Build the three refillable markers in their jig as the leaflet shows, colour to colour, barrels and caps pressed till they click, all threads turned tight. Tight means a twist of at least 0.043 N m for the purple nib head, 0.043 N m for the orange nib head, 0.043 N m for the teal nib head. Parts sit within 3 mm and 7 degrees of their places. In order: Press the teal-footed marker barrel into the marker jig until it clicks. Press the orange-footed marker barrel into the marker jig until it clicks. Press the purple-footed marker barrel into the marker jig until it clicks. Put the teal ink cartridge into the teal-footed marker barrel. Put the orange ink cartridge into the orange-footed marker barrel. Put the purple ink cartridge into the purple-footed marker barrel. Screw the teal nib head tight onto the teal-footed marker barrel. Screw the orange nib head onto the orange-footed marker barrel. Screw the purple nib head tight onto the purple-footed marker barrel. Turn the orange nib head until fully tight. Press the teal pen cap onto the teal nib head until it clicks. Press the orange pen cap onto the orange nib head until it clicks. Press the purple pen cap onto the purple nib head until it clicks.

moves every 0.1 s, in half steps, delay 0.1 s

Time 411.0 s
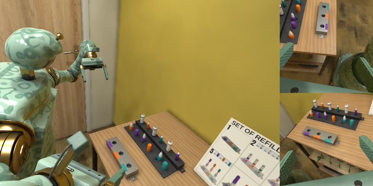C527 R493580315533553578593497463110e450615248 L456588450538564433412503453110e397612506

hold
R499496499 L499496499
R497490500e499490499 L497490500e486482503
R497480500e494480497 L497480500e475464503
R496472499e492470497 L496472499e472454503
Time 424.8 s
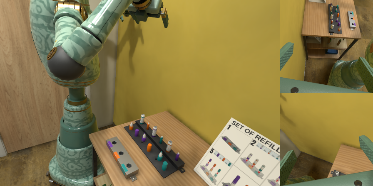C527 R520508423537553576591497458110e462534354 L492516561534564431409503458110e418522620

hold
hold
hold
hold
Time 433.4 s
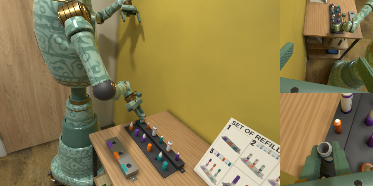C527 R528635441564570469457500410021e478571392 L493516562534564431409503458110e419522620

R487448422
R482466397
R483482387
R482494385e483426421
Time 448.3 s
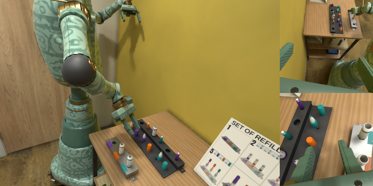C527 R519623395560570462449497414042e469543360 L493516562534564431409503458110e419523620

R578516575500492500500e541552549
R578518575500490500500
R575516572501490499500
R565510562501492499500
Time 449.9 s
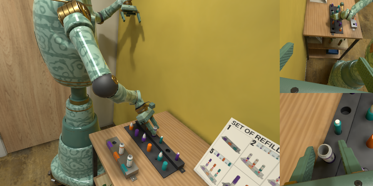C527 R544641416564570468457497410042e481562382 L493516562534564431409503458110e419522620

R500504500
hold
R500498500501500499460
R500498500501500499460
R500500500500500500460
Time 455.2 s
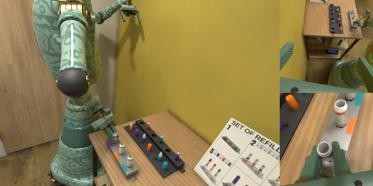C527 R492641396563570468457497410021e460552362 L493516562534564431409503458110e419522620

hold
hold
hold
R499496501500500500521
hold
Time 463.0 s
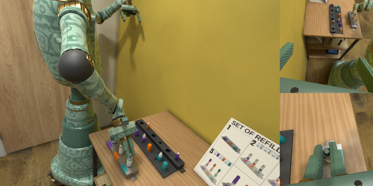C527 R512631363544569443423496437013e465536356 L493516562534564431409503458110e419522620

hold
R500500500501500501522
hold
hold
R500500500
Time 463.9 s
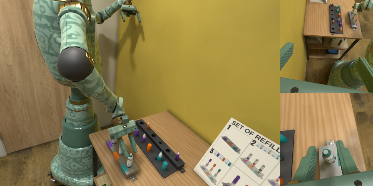C527 R513626364544570444424496436035e465533355 L493516562534564431409503458110e419522620

R534486599500470500500
R538496609500468500500
R538500609501466499500e524544527
R537502610501464499500
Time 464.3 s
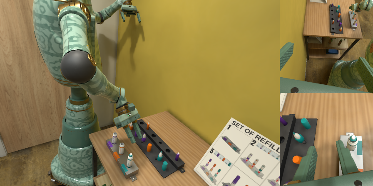C527 R520624385555570454439496421035e469541359 L493516562534564431409503458110e419522620

R535502612501466499500
R535504612501466499500
R535504612501466499500
R535504612503466500500
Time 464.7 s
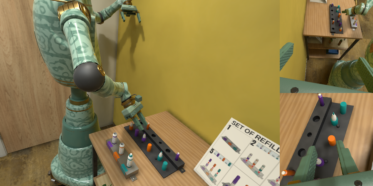C527 R527625408565570470461497408035e474550367 L493516562534564431409503458110e419523620

R531502602503468500500
R526500585501474499500
R516500558501482499500
R506500525
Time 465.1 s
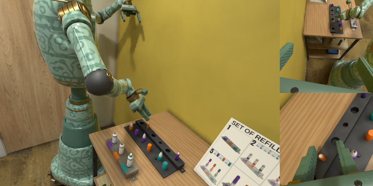C527 R534625428570570484480498402035e479556374 L493516562534564431409503458110e419523620

R501498504
hold
hold
hold
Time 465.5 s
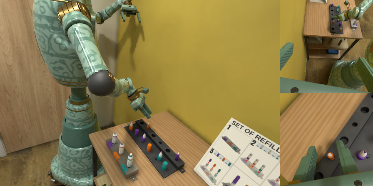C527 R534625430570570486482498402035e479556374 L493516562534564431409503458110e419523620

R506522500
R510546499500502503500e510512518
R507556499
R503550500
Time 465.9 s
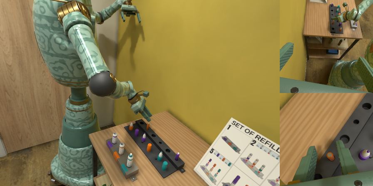C527 R536633429569571485482498402035e480558377 L493516562534564431409503458110e419523620

R499542499
R499528499
R499514499
hold
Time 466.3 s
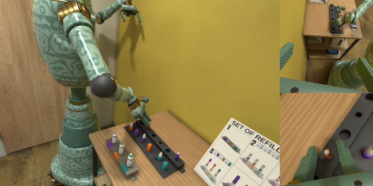C527 R536639429569571485482498402035e480561380 L493516562534564431409503458110e419523620

R499500501
R499498501500500500475
hold
hold
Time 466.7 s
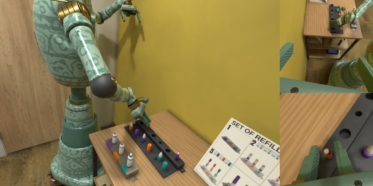C527 R536639430569571485482498402013e480561380 L493516562534564431409503458110e419523620

hold
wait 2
R500474500
R497450494500502500500
R482442467500510500500
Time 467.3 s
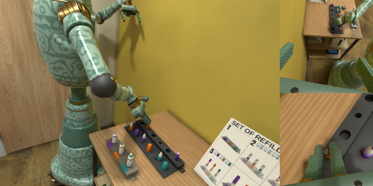C527 R536634429569571485481498402013e480559378 L493516562534564431409503458110e419523620

R460446441500520500500
R449450424499524499500
R445456417497526500500
R442464414499526501500
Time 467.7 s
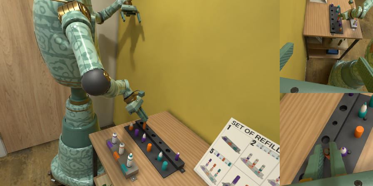C527 R527625417567570476468498405013e476553370 L493516562534564431409503458110e419523620

R442468411499526501500
R442472411497526500500
R439474411497528500500
R438480410499528501500
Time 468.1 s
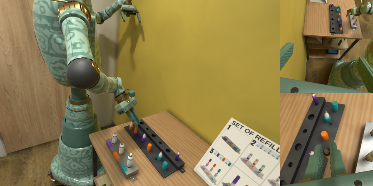C527 R514617397560571462449497414013e467540358 L493516562534564431409503458110e419523620

R439488411499526501500
R448496425499522501500
R459502442500518500500
R477502466
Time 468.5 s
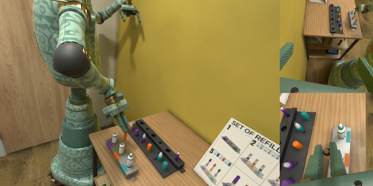C527 R503615381553571453436497423013e463530353 L493516562534564431409503458110e419523620

hold
hold
hold
R500506500497500500500
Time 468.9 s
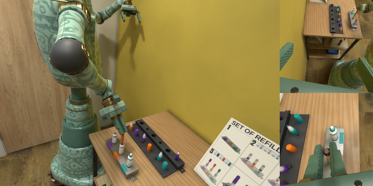C527 R502616380552571453435497424013e463529353 L493516562534564431409503458110e419523620

R501510499
R501516499
R500522500
R499530501
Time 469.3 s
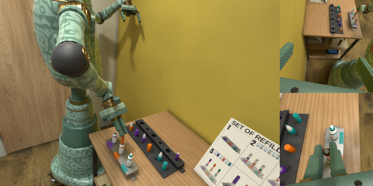C527 R502619380552570452435496424013e463532354 L493516562534564431409503458110e419523620

R499536501
R500538500
R499538499
R499532499
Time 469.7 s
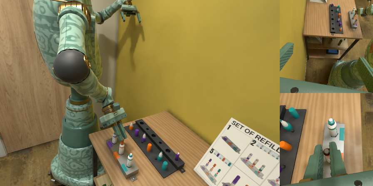C527 R502627380553570452435496424013e463538356 L493516562534564431409503458110e419523620

R497524500e507516510
R497516500
R500508500
R500504500
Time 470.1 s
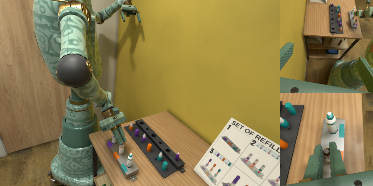C527 R502631380553570452436496424013e464540357 L493516562534564431409503458110e419522620

hold
hold
R500500500500502500522
hold
hold
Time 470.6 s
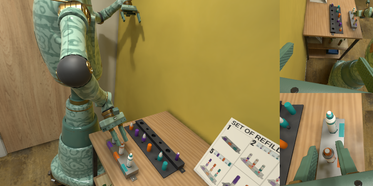C527 R502631380552570451435496424035e464541357 L493516562534564431409503458110e419523620

hold
R506488500500498500500
R517466500
R542456500500496500500
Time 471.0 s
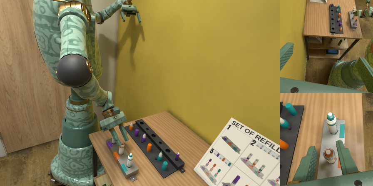C527 R503629380553570452435496424035e464540357 L493516562534564431409503458110e419522620

R576464500501494499500
R599478500500492497500
R606488501500492497500
R606494501500492497500
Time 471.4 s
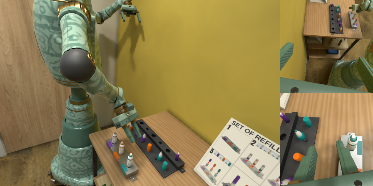C527 R522623380555569454439496421035e468536357 L493516562534564431409503458110e419522620

R606498501500492497500
R606500501500490497500
R603502501501490499500
R603504501501492499500
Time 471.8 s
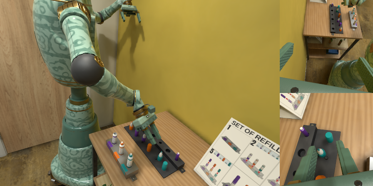C527 R545623379559569457444497417035e474541361 L493516562534564431409503458110e419522620

R603506501500492497500
R595506501500492497500
R578506501500494497500
R549504501501496499500
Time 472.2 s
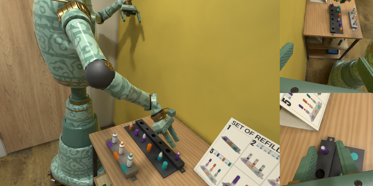C527 R565624379562568460448497415035e481546369 L493516562534564431409503458110e419522620

R521502501
hold
hold
hold
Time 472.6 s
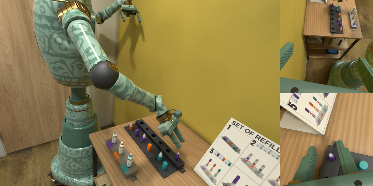C527 R567625380562568461449498414035e482547370 L493516562534564431409503458110e419522620

hold
R504524496499500499500
R508546492
R506558494e513526530
R500554497
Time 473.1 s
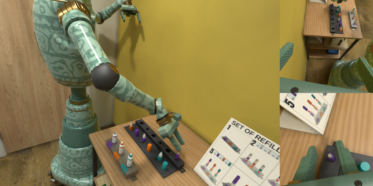C527 R568629379563567461449498414035e483549372 L493516562534564431409503458110e419523620

R499542501
R497528500
R497514500
hold
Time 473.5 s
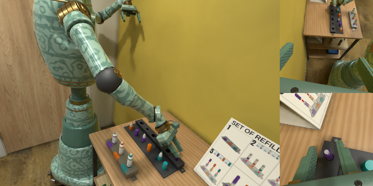C527 R569639378563567461449498414035e485554378 L493516562534564431409503458110e419522620

hold
R500500500500500500475
hold
hold
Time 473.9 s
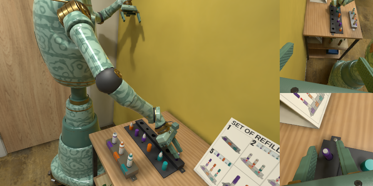C527 R569639378563567461449498414014e485554378 L493516562534564431409503458110e419522620

hold
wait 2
R500474500
R496446501
R473432504500498500500
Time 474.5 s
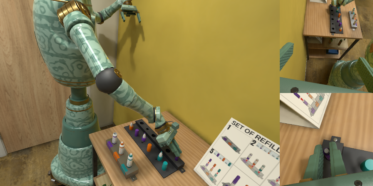C527 R569638379563567461449498414013e485553377 L493516562534564431409503458110e419523620

R448432510
R424442514499496501500
R411456518
R404468520497496500500
